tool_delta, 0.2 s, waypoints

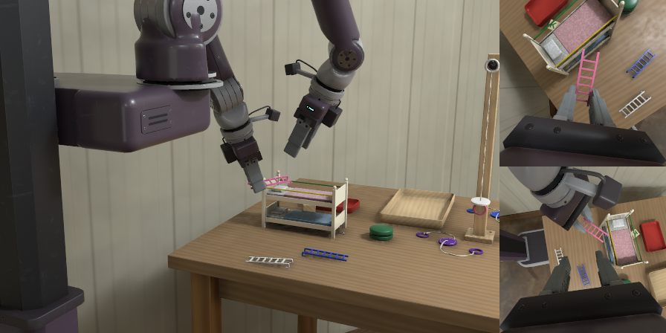R 100 245 1264, -37 87 33, 47 -14 87, 48. L 15 345 1343, 30 91 29, 27 21 -94, 28. Base. Camera 480, 0 22 97, 100 0 0

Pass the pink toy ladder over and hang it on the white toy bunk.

R494499497500500501500 L509505512511505485497 B500500500
